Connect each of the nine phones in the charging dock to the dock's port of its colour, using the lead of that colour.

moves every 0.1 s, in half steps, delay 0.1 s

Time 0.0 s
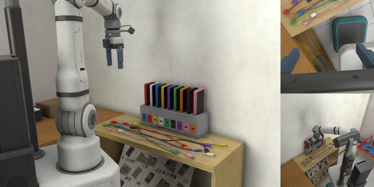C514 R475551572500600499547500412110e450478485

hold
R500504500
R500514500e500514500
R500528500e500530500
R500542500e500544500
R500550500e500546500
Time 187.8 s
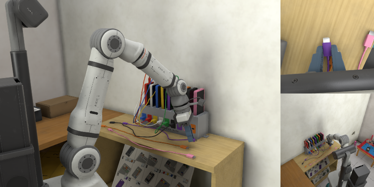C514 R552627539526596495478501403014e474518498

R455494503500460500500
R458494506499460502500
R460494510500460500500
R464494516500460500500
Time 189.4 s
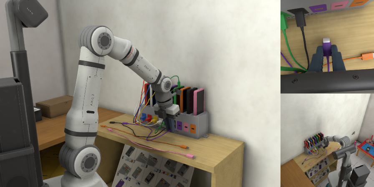C514 R535623562517597520573501432014e468516497

R531502542
R527502533
R515500518
hold
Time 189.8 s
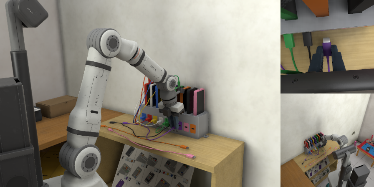C514 R541624571517597520575501434014e474519504

hold
R500500500
hold
R503500504500498500500
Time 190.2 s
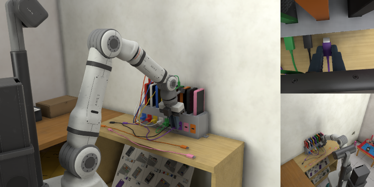C514 R541624571517597520575501434014e474519504

R505500507
R507500508
R507500508
R507498508501500498500
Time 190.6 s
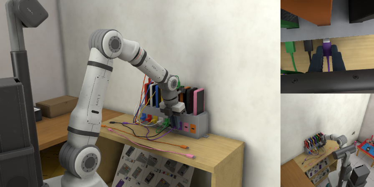C514 R542624572517597520575501434014e475520505

R509500509
R509498509
R510498515
R512498516
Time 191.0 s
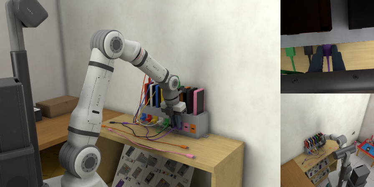C514 R543624573517597520575500434014e476520507

R511500517
R508500514
R508500514
R508500511
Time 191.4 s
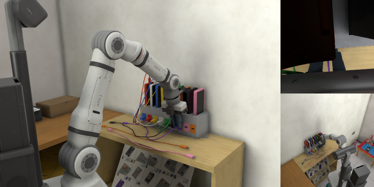C514 R544624574516597519576500434014e477521508

R503500506
R502500505
R499500502
hold
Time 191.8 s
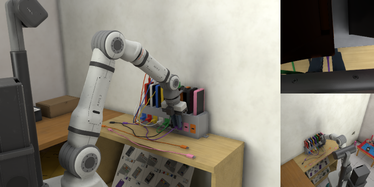C514 R544624574517597520575500434014e477521507

hold
R499498502500500500510
R499498502500500500507
hold
hold
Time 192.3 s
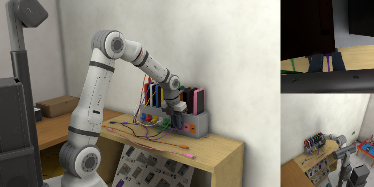C514 R544624574517596520575500434019e477521507

R498498499
R497484496
R499468493
R510460478
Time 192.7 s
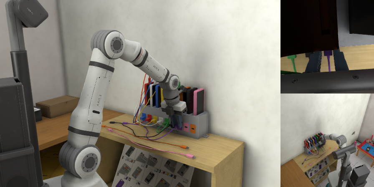C514 R544622574517596520575500434021e475520506

R525464459
R541476438502508501500
R546486429502518501500
R535496441501528503500
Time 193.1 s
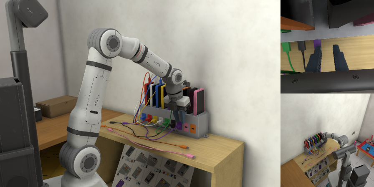C514 R549616565518596521573501432021e474518500

R521498459499536502500
R508500473500540500500
R505500475500542500500
R503502474500542500500
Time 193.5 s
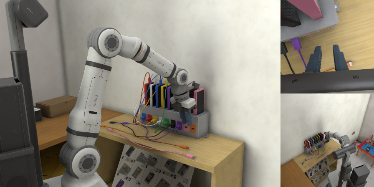C514 R553616557521596516555502416021e474518498

R501504473500542500500
R500506470500542500500
R500506468500542500500
R499506465499542502500
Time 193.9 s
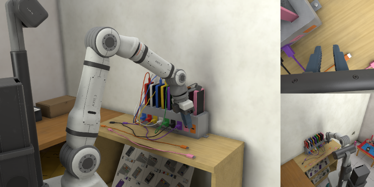C514 R553616551525596509528502404021e472517497

R497508460499542502500
R496508457498542499500
R496510454498542499500
R493510450500542500500
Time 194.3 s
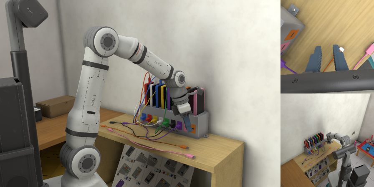C514 R553618543526596501499501400021e471517496

R495512447499542502500
R494514444499542502500
R493514446500542500500
R493514443500542500500
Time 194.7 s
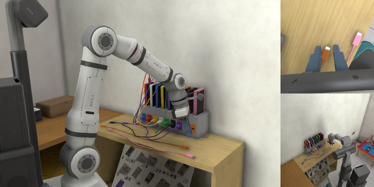C514 R552621533525597493470501405021e470516494

R491512442498542499500
R492514445497540501500
R491512450498538499500
R494510460500530500500
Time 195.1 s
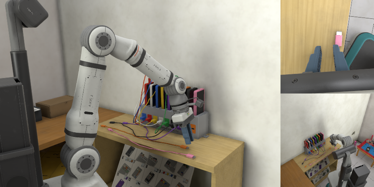C514 R550623523522597487447500415021e470516492

R494506474500522500500
R498502487
hold
R500500500
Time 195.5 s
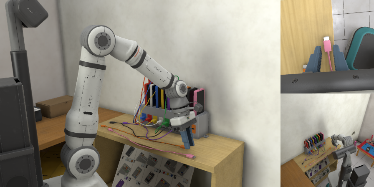C514 R549625517520596483434500425021e470516491

hold
hold
R499514502500496500500
R499528502500494500500
R499536502500492500500
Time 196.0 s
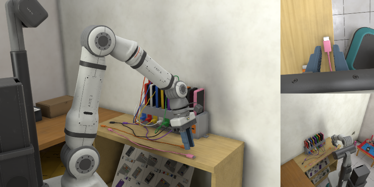C514 R549626517520596483435500424021e470516491

R499534502500494500500
R500530500
R500526500
R500516500
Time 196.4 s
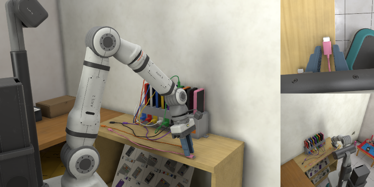C514 R549634517521596484438500422021e474517494

hold
R500500500
R500500500500500500478
hold
hold
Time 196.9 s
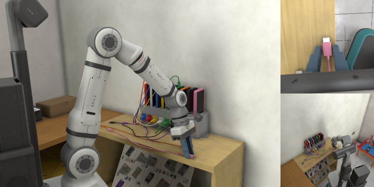C514 R549634517521596484438500422016e475517494

hold
hold
hold
R500484500500498500500
R501468503500496500500
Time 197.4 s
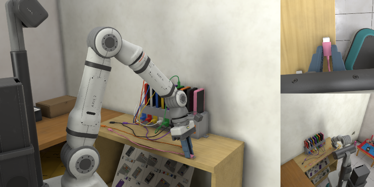C514 R549634517521596484438500421014e474517494

R505464512500488500500
R511474522500478500500
R517484532500468500500
R518488537500462500500
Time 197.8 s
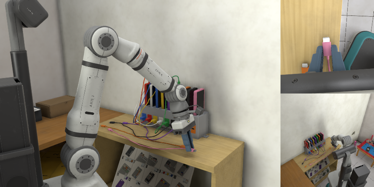C514 R551628521523596487449500414014e472516493

R519490540500458500500
R518490542500458500500
R513492542500458500500
R509492542501458498500
